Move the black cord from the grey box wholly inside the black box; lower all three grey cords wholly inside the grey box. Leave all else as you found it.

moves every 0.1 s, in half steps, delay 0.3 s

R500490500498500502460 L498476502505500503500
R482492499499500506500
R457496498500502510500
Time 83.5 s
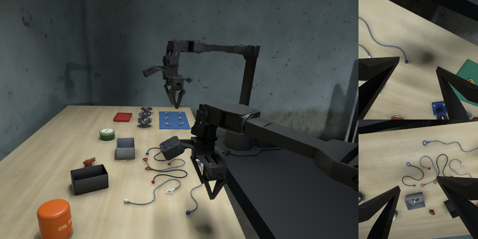C519 R497567478501600501516500401066 L520597389501600499516498401066

R423510500502502512500
R395528504505506513500
R377548507507506513500
R369562508507506513500
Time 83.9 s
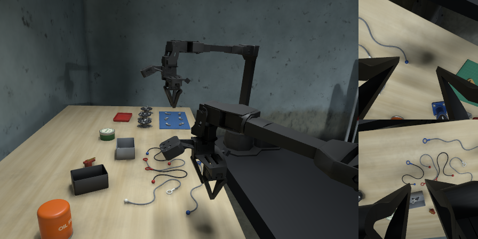C519 R493568478499600501516502401026 L520597389501600499516498401066

R367568509504504511500
R367572509
R367572509500502508500
R369572506500500508500
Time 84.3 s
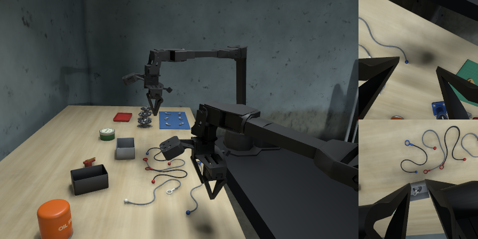C519 R474579479495600506513506401026 L520597389501600499516498401066

R381564504
R401554502500498508500
R427534502
R453514501
